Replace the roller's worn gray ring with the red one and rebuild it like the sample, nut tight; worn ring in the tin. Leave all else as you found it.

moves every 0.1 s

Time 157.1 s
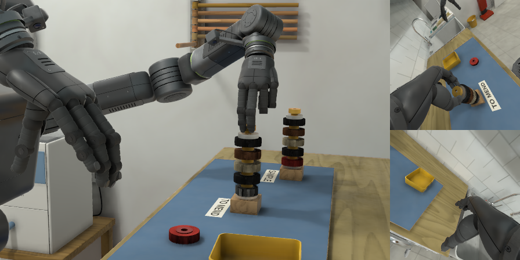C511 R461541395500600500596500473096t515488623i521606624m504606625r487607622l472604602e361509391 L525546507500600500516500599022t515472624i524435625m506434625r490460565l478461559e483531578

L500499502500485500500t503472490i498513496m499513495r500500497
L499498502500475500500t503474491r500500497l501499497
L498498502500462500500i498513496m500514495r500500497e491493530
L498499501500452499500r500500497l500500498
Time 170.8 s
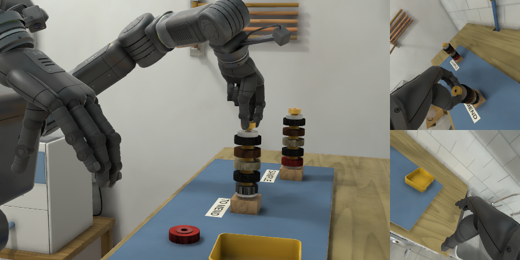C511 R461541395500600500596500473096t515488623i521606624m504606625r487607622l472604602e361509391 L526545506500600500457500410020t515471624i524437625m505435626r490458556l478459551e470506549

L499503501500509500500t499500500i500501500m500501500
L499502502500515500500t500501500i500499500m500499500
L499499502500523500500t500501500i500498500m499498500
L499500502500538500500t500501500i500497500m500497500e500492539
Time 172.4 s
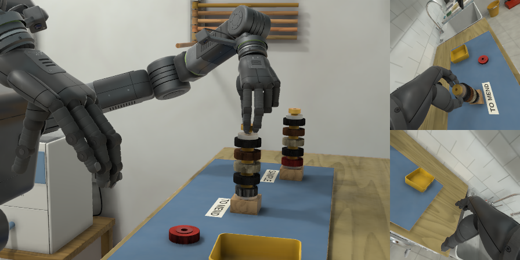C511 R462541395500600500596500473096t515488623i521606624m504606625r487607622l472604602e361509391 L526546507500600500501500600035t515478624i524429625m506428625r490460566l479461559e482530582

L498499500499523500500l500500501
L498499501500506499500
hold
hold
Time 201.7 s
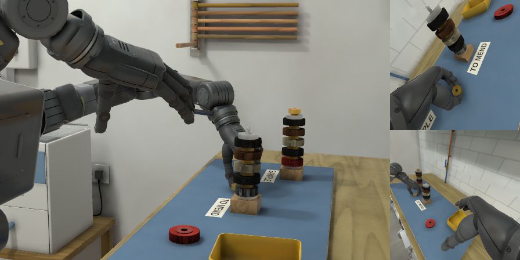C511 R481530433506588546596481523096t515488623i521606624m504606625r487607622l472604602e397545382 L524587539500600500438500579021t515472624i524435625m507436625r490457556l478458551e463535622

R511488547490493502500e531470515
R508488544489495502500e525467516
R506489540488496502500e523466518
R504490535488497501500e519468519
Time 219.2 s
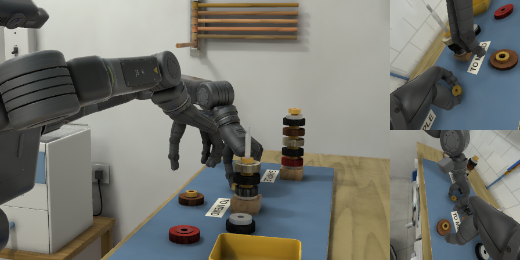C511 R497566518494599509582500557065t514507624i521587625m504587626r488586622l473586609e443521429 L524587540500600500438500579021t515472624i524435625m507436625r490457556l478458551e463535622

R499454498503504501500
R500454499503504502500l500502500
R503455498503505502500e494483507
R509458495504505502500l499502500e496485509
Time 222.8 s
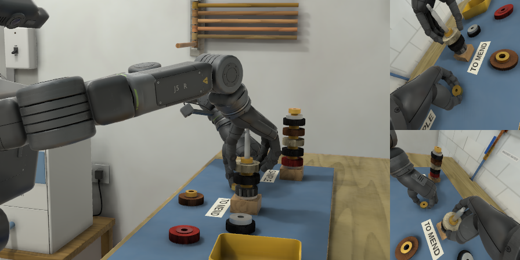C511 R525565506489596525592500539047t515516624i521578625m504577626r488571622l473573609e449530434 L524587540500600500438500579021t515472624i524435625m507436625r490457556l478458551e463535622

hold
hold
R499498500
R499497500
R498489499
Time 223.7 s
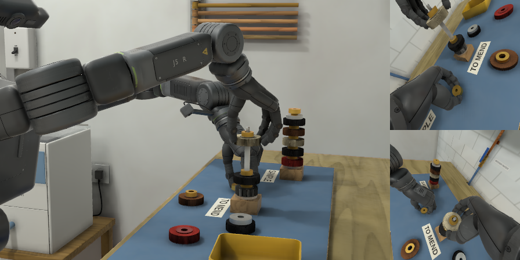C511 R525549506489596525592500539047t515515624i521578625m504577626r488571622l473573609e448525437 L524587540500600500438500579021t515472624i524435625m507436625r490457556l478458551e463535622

R497454499e496478517
R488460495e493478505
R474470489e487485482
R461481482e481489463
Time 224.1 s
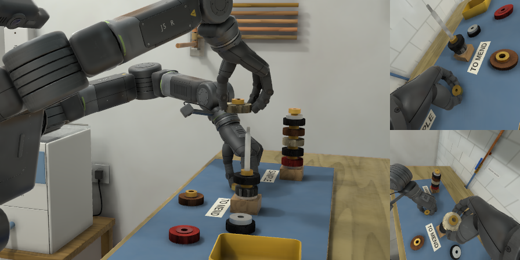C511 R518534503489596525592500539047t515515624i521578625m504577626r488571622l473573609e444516437 L524587540500600500439500579021t515471624i524435625m507436625r490457556l478458551e463535622

R454492478e476493454
R452505478e475500453
R454517480e475507455
R464531484e481514463
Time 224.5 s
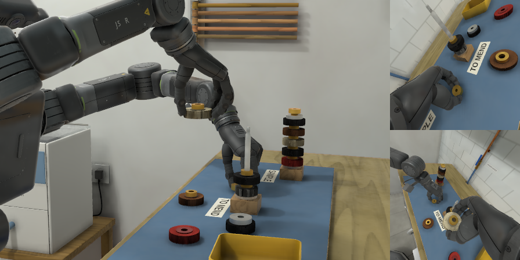C511 R498538494490596525592500538047t515515624i521578625m504577626r488571622l473573609e433515417 L524587540500600500438500579021t515471624i524435625m507436625r490457556l478458551e463535622

R478543490e489519473
R488551495e496521482
R495553498e500522487
R498554499
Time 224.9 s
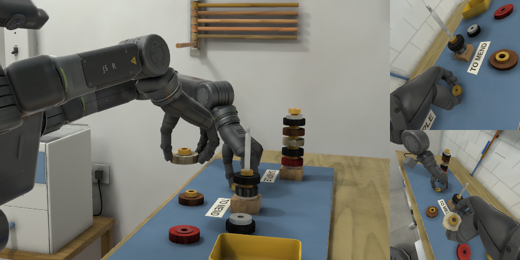C511 R494561492489596525592500539047t515515624i521578625m504577626r488571622l473573609e430524407 L524587540500600500438500579021t515471624i524435625m507436625r490457556l478458551e463535622

R499553500
R499550500
R499544500e503519497
R499533500e502514498
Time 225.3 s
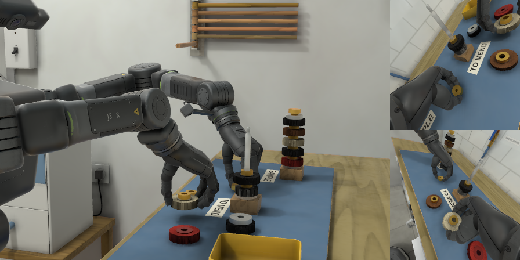C511 R494582492489596525592501539047t515515624i521578625m504577626r488571622l473573609e432534405 L524587540500600500438500579021t515471624i524435625m507436625r490457556l478458551e463535622

R499519500e501510498
R499510499e501504500
R499504499e500501500
Rt500514498m500495499
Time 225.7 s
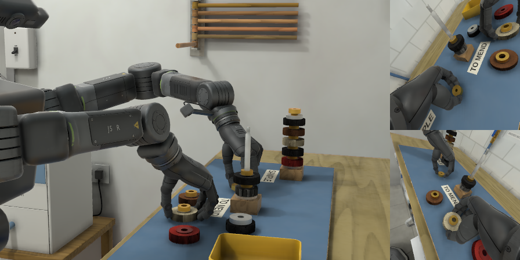C511 R494586492489596525592500539047t515515624i521578625m504577626r488570622l473573609e432536405 L524587540500600500438500579021t515471624i524435625m507436625r490457556l478458551e463535622

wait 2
Rt500507499i500495499m500497499
R499499500t501500500i500499500m501500500
R499497500t500499500i500501500m500501500r500501500l500501500
R499493500t500499500i500502500m500502500r500502500l500502500
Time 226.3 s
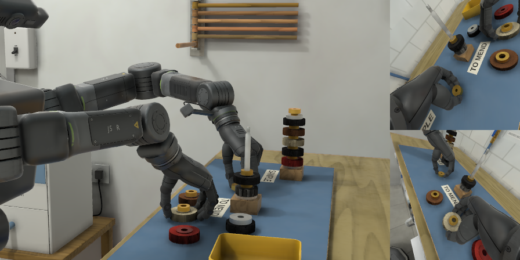C511 R494586492489596525592500539050t515513624i521578625m504577626r488571622l473573609e432536405 L524587540500600500438500579021t515471624i524435625m507436625r490457556l478458551e463535622

R499483500t500499500i500503500m500503500r500503500l500503500
R499472499500502500500t500498500i500503500m500503500r500504500l500504500
R499462499500505499500t500493500i500508500m500508500r500513500l500513500
R499457500500507500500t500493500m500508500r500515500l501511501e495476503
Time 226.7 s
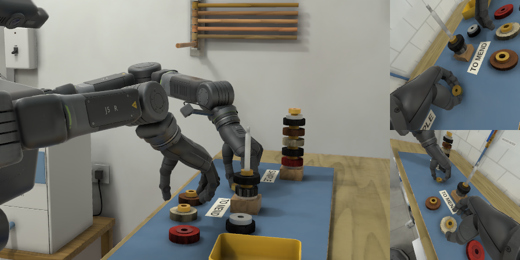C511 R494575492491596526594500535057t515511624i522583625m504582626r488577622l472580609e431531405 L524587540500600500438500579021t515471624i524435625m507436625r490457556l478458551e463535622

R499456500500508500500r500511500e496474506
R499454500500508500500l500502500e495474507
R499455499500508500500l499503499e495475508
R499454500500508500500
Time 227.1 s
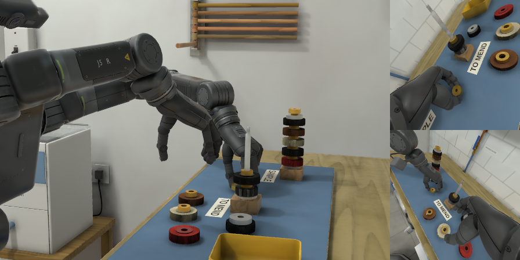C511 R494556492494596527597500524067t515506624i522588625m504588626r488588622l473588610e429520408 L524587540500600500438500579021t515471624i524435625m507436625r490457556l478458551e463535622

R503456502500509500500l500502499
R509458504500510500500
R520464509500511500500
R532471514500512500500
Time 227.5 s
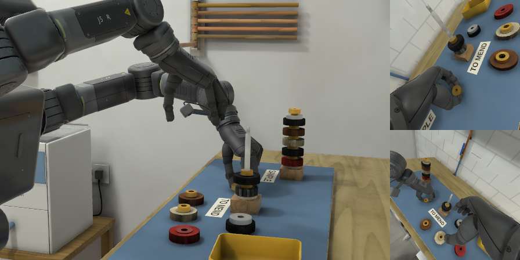C511 R499538494497596527600500509068t515505624i522588625m504588626r488588622l473587610e430511416 L524587540500600500438500579021t515471624i524435625m507436625r490457556l478458551e463535622

R541483519500512499500e519487543
R544494520500511499500e520493545
R543504519500510499500
R539513516500509499500
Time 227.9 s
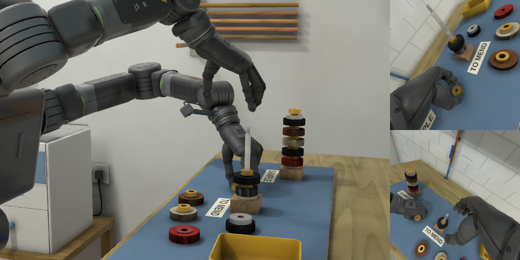C511 R518535503502596527600500492068t515505624i522588625m504588626r488588622l473586610e439508436 L524587540500600500438500579021t515471624i524435625m507436625r490457556l478458551e463535622

R524527510500505499500
R510539503
R502543499e506515492
R499543499e505514492
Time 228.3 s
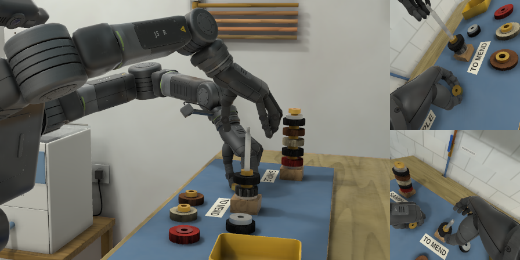C511 R525550506503596527599500488068t515505624i522588625m504588626r488588622l473586610e444514439 L524587540500600500438500579021t515471624i524435625m507436625r490457556l478458551e464535622

R498543500e506516493
R498542500e505515494
R499533499e505514496
R499523499e504510498
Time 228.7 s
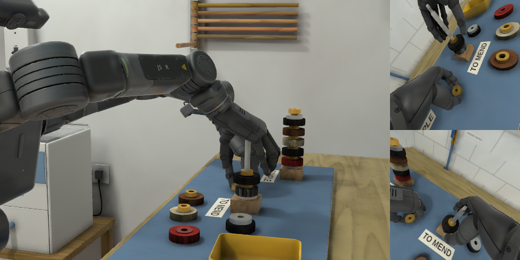C511 R525567506504596527599500488068t515505624i522588625m504588626r488588622l473586610e446520436 L524587540500600500438500579021t515471624i524435625m507436625r490457556l478458551e463535622

R499513499e503506501
R499505499e501503500
Re501503500
hold
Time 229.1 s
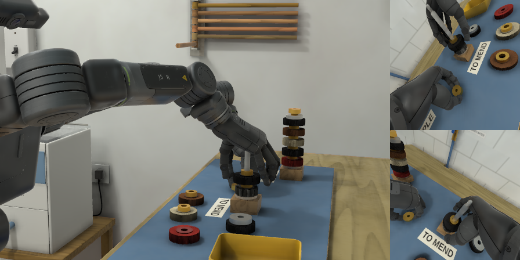C511 R525572506504596527599500488068t515505624i522588625m504588626r488588622l473586610e446522435 L524587540500600500438500579021t515471624i524435625m507436625r490457556l478458551e463535622

R499499499
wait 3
Rt500506500i499494500m500494500r500495500l499499499
Rt500512500i499489500m500489500r500489500l499493499
Rt500512500i500488500m500488500r500488500
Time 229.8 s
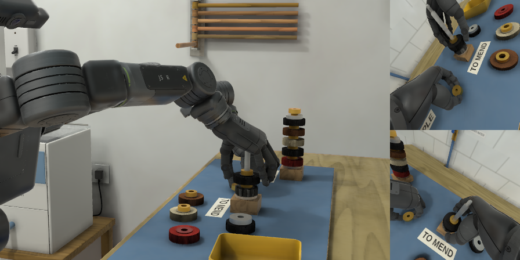C511 R525572506504596527599500488057t515511624i521582625m504582626r488583622l473583611e446522435 L524587540500600500438500579021t515471624i524435625m507436625r490457556l478458551e463535622

Rt500501500i500498500m500497500r500494500l499496498
Rt501504500i500499500r500497500l500498499
Rt501510499i500496499m500500499
Rt501514498i500493499m500497499
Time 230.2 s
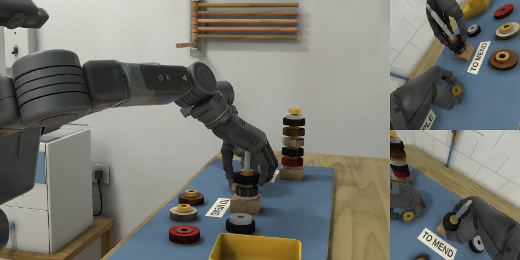C511 R525572506504596527599500488049t515515624i521579625m504579626r488576622l473578609e446522435 L524587540500600500438500579021t515471624i524435625m507436625r490457556l478458551e463535622

hold
Rt501514498i499490499m500494499r500497500l500497500
Rt501513498r500496500
Rl500497500
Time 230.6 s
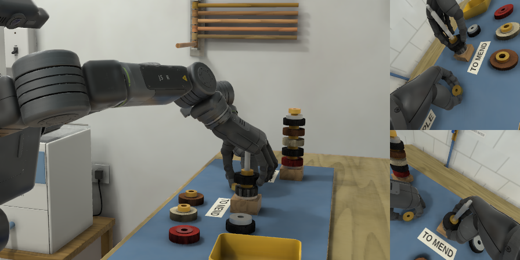C511 R525572506504596527599500488047t515516624i521579625m504578625r488572622l473575609e446522435 L524587540500600500438500579021t515471624i524435625m507436625r490457556l478458551e463535622

Ri500490499
hold
hold
hold
R498497499
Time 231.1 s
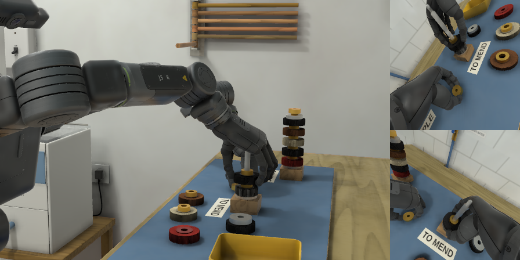C511 R525572506504596527599500488047t515516624i521579625m504578625r488572622l473574609e446522435 L524587540500600500438500579021t515471624i524435625m507436625r490457556l478458551e463535622

R498489499
R499478499
R499467500
R499459500
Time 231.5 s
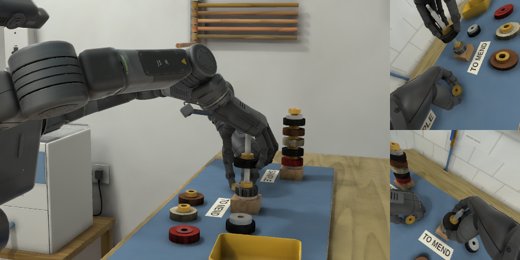C511 R525561506504596527599500488047t515516624i521578625m504578625r488572622l473574609e446519436 L524587540500600500438500579021t515471624i524435625m507436625r490457556l478458551e463535622

R499456499e496483510
R499455499e495481512
R499456499 Lt501484495i498511497m499503499
R500457496
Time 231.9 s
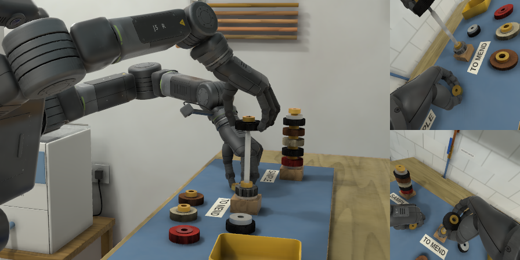C511 R525542506504596527599500488047t515516624i521578625m504578625r488572622l473574609e443512440 L524587540500600500438500579021t515471624i524435625m506436625r490457556l478458551e463535622

R505464485
R511477470
R517489458
R519496452
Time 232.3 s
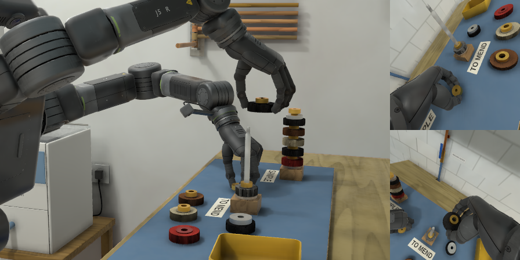C511 R531533492503596527599500488047t515516624i521578625m504578625r488572622l473574609e443511439 L524587540500600500438500579021t514471624i523435625m506436625r490457556l478458551e463535622

R520500450e502508491
R519504452
R518510455
R516521459
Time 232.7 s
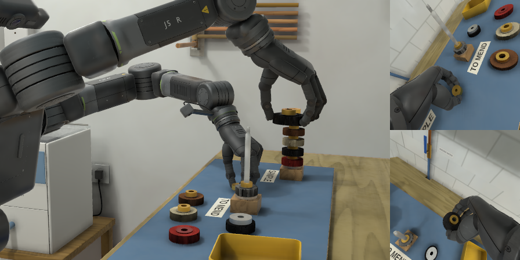C511 R540537472503596527599500488047t515516624i521578625m504578625r488572622l473574609e444516435 L524587540500600500438500579021t514471624i523435625m506436625r490457556l478458551e463535622

R512533467
R508542477
R504547487e500521482
R500549495500501500500t500514498e500519484
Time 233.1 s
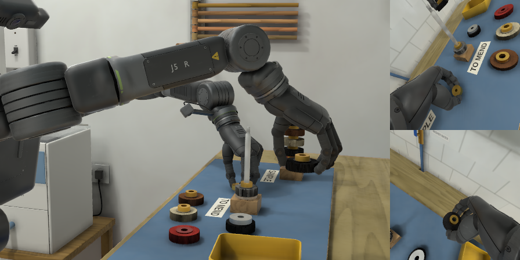C511 R544556463504596527599500488047t515516624i521578625m504578625r488572622l473574609e445525427 L524587540500600500438500579021t514471624i523435625m506435625r490457556l478458551e463535622

R498550499e501522486
R499552500e501524489
R499547499
R499541499
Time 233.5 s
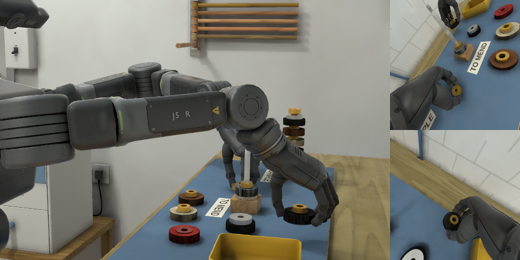C511 R544578463503596527599500487047t514516624i521578625m504578625r488572622l473574609e444535422 L524587540500600500438500579021t514471624i523435625m506435625r490457556l478458551e463535622

R498530500
R498518500
R499509499
R499504499
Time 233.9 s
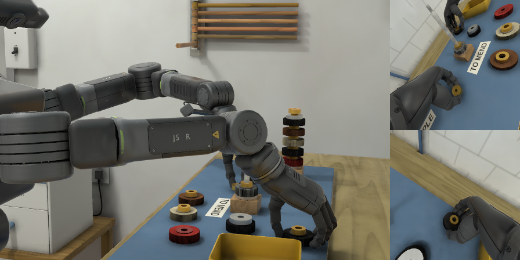C511 R544586463504596527599500487047t514516624i521578625m504578625r488572622l473574609e445540421 L524587540500600500438500579021t514471624i523435625m506435625r490457556l478458551e463535622

R499501499
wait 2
Rt501507500i500495500m500498500
R499498500t499500500i500499500m500499500
R499497500t500499500i500501500m500501500r500501500l500501500
R499494499t500499500i500502500m500502500r500502500l500502500
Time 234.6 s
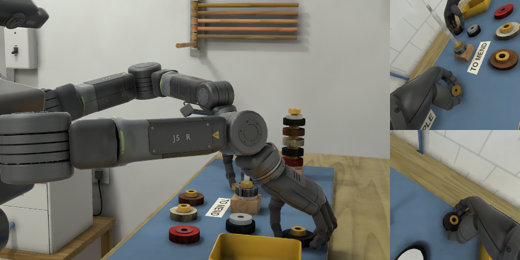C511 R544586463503596527599500487050t514514625i521580626m504579626r488572622l473574609e445540421 L524587540500600500438500579021t514471624i523435625m506435625r490457556l478458551e463535622

R499488499t500499500i500503500m500503500r500503500l500503500
R498482499t500498500i500503500m500503500r500504500l500504500
R498478500t501492500i500508500m500508500r500512500l500512500e501488504
R499476500i500506500r500514500
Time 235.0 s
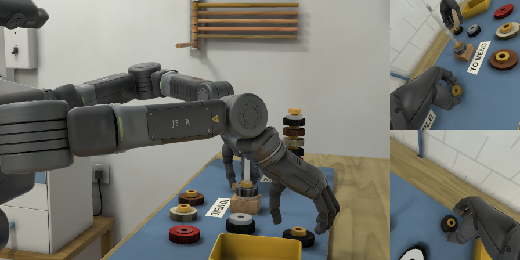C511 R544578463504596527599500487061t514509625i521586626m504585626r488581622l472584609e444537421 L524587540500600500438500579021t514471624i523435625m506435625r490457556l478458551e463535622

R499484500
R499492500
Lt504485496m501505499
hold
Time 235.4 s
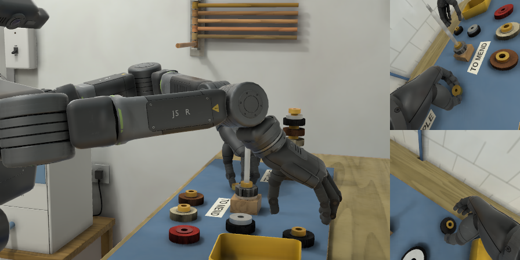C511 R544575463504596527599500487067t515506625i521588626m504588626r488588622l472588609e444535422 L524587540500600500438500579021t514471624i523435625m506435625r490457556l478458551e463535622

hold
Ri499501500m500499500
Rt500496500i498505500m500487496r500493499l501498501
Rt500489500i496512500m501466480r500472490l502483501
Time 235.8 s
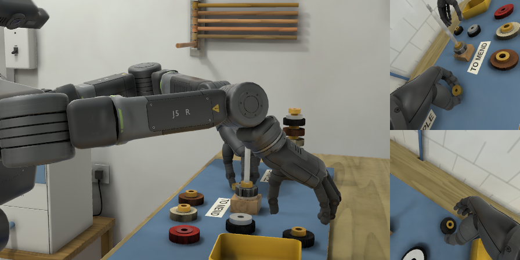C511 R544575463504596527599500487067t515504625i520591626m504579623r488584621l473586610e444535422 L524587540500600500438500579021t515471624i524435625m507436625r490457556l478458551e463535622

Rt500485499i495515498m502461462r502454466l506458488
Rt500487498i496512498m502473459r503462450l506453462
Rr502482461l503473453
Rm501497490l500495466
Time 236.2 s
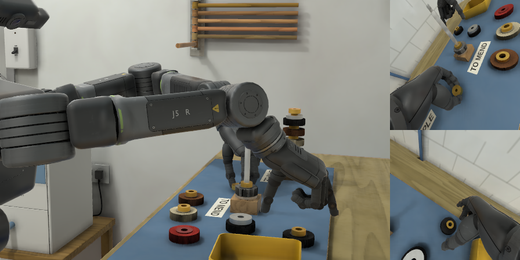C511 R544575463504596527599500487071t515489623i515606624m506544579r490539572l479537568e444535422 L524587540500600500438500579021t515471624i524435625m507436625r490457556l478458551e463535622

Rm500499494r500500496l500502488
Rr500501495l501501496
R499497499t500508502i500491502r500501496
R499486499500498500500t500514502i500486502l500500498
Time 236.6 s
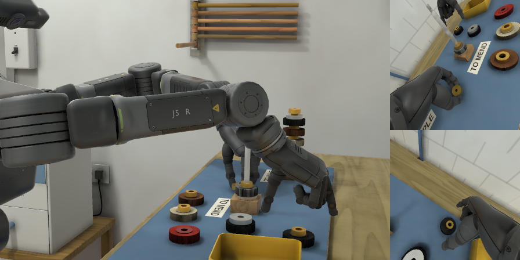C511 R544574463503596527599500487065t515492624i515600625m506543575r490540567l479539560e444535422 L524587540500600500438500579021t515471624i523435625m507436625r490457556l478458551e463535622

R498473499500497500500t501515499i500484497
R498463499501497500500t500512494i500488492
R499457500501497500500t500510488i500489485
R498456503501496500500t501511484i501489486
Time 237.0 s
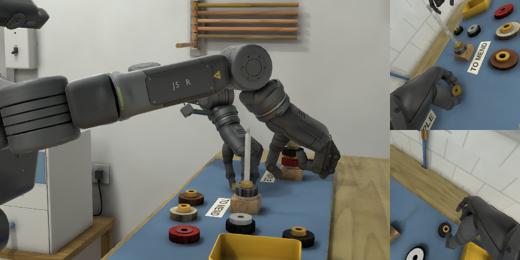C511 R544558463502596528600500492037t515510616i515581613m506543575r490540566l478539560e445530425 L524587540500600500438500579021t515471624i523435625m507436625r490457556l478458551e463535622

R496456507501495500500t501510488i501489491e503481519
R492459513501495501500t500503496i500501500e502481520
R489463522501494501500t500505498i501498499m500500498r500500499l500500499e502483519
R485472533501494500500t500502499i501497499m500501500r500500499l501500500e500486514
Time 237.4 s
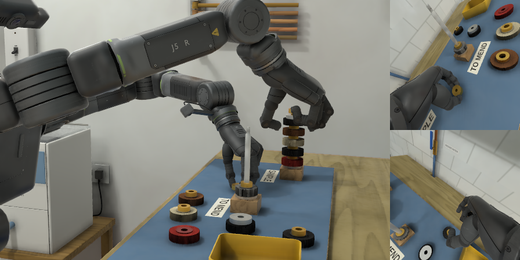C511 R540541471499595530600501501027t516518608i517576609m506543574r490540566l478539559e445522433 L524587540500600500438500579021t515471624i524435625m507436625r490457556l478458551e463535622

R481480541501494500500t500503498i500498498r500500501e498488509
R479489546501495500500i500499499m500500501r500500501
R479495548501495500500t500503499i500497499m500500499r500500499l500500499
R479499547501495501500t500501500i500498500m500499500r500500499l500501500
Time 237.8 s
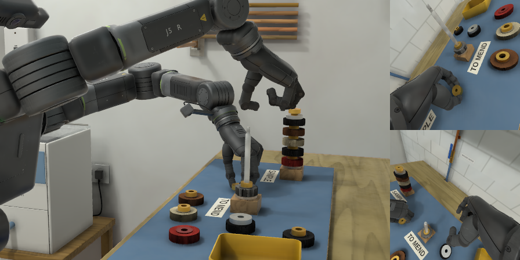C511 R532538492496595531600501509022t516521606i517572607m506544574r490540566l479539559e445517436 L524587540500600500438500579021t515471624i524435625m507436625r490457556l478458551e463535622

R479501546502495501500
R482513538501496500500t501503499i501497499m500500498r500500499l500500499
R487526527501497500500t501501500i500500501m500501500r500500501l500499500e503505500
R493536513i500501501m500500501r500500501
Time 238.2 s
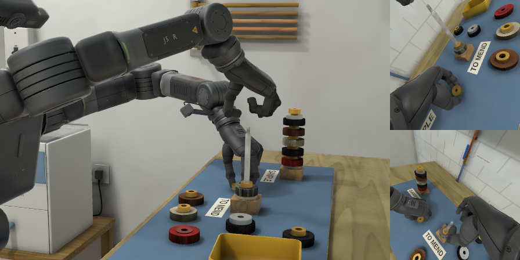C511 R525546507494595532599502514020t517523606i517571607m506544573r490540566l479539559e445518438 L524587540500600500438500579021t515471624i524435625m507436625r490457556l478458551e463535622

R497540502t500499501l500500501
R499543499
R499543499
R499542500e503518493
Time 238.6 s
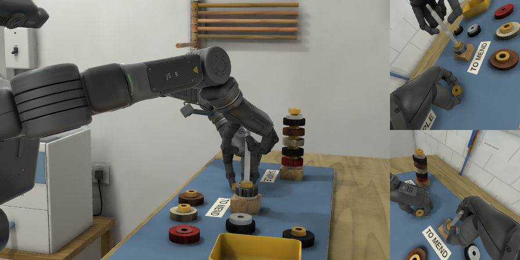C511 R525565507494595532599502514021t517522606i517572608m506543575r490540566l478539560e447526433 L524587540500600500438500579021t515471624i523435625m507436625r490457556l478458551e463535622

R499541499e503516495
R499532499
R498522499
R498512499
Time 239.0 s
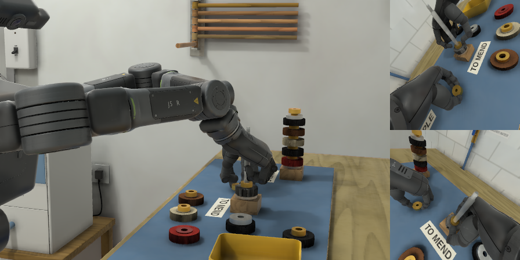C511 R525578507494595532599502514021t517522606i517572608m506543575r490540566l478539560e448532431 L524587540500600500438500579021t515471624i523435625m507436625r490457556l478458551e463535622

R499505499
R499501499
hold
hold
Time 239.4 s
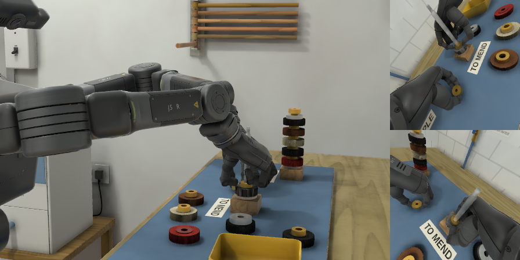C511 R525579507494595532599502514021t517522606i517572608m506543575r490540566l478539560e448533431 L524587540500600500438500579021t515471624i523435625m507436625r490457556l478458551e463535622

Rt500503500i500497500
Rt501508500i501491500
Rt500503500i500498500m500500499
R499499500t500503499i500497499m500500498r500500498l501500498
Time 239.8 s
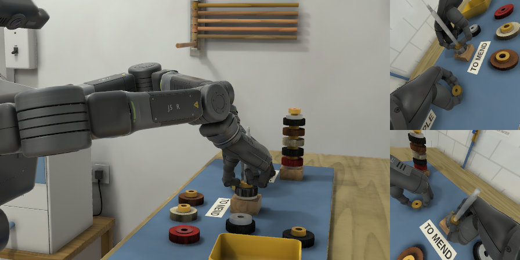C511 R525579507494595532599502514014t517527606i517567608m506543574r490540566l478539560e448533431 L524587540500600500438500579021t515471624i523435625m507436625r490457556l478458551e463535622

Rt500505498i501496497m500500497r500500497l501500497
Rt500498500i500498500m500500501r500500501l501500500
Rt500502501i500496501r500500502l500500501
Rt500499500i500500501m500500502r500500501
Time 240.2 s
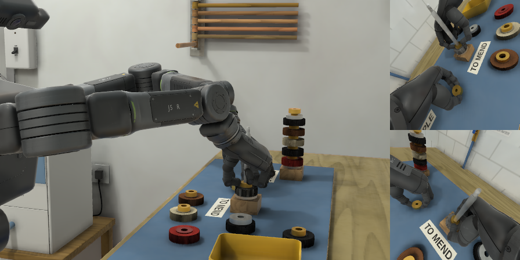C511 R525579507494595532599502514010t517528606i518564608m506543574r490540566l479539559e448533431 L524587540500600500438500579021t515471624i523435625m507436625r490457556l478458551e463535622

Rt501504499i501497499m500500498r500501498l500500499
Rt501505498i501495497m500500497r500500497l501500497
Rm500500497r500500497 Lt502485496
Rt500505498i500494498m500500497r500500497l501500497
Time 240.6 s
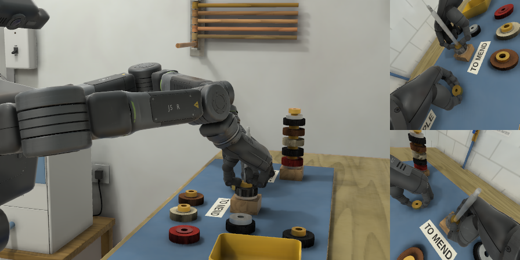C511 R525579507494595532599502514009t518530606i518564607m506543571r490540563l479539556e448533431 L524587540500600500438500579021t515471624i523435625m507436625r490457556l478458551e463535622

Ri501494498m500500497r500500497
Rt500506498m500500497r500500497l500500498
Rm500500497r500500497l500500498
hold
Ri501493497m500500497r500501497l500501498
